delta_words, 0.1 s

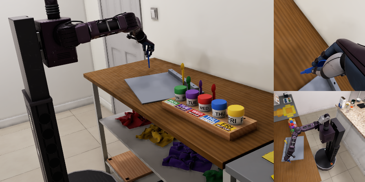R 30 422 1831, 0 100 0, 71 0 70, 0, tips 12 31 105, 19 42 106, 5 45 105, -9 34 52, -18 33 48. Base. Camera 549, -3 34 94, 100 9 0

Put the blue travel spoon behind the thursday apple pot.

R left 1 away 2 close 1t501504499i500502499m500499499r500500500l500500500 B500492500
